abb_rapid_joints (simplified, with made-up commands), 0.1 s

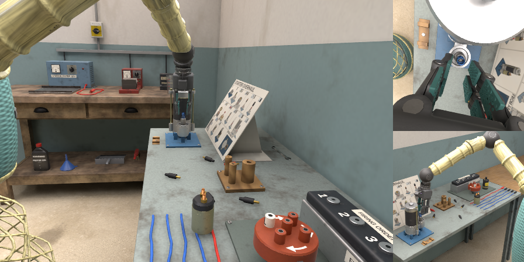R joints 131 28 42 99 -53 -57 -11, 783 -114 161, 7 11 -99, 84 -54 0, 31. Torso joints 565. Base. Camera 242 -1064 392, 52 81 -29, 85 -53 3
MoveAbsJ [131.0,27.6,42.3,98.6,-53.2,-56.8,-11.0], v10, fine, tool0;
g_MoveTo 31.0;
Set_torso [564.9];
Set_base [0.0,0.0,0.0];

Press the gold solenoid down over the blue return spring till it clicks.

MoveAbsJ [132.7,28.8,41.2,99.7,-53.1,-57.3,-9.4], v150, fine, tool0;
g_MoveTo 34.0;
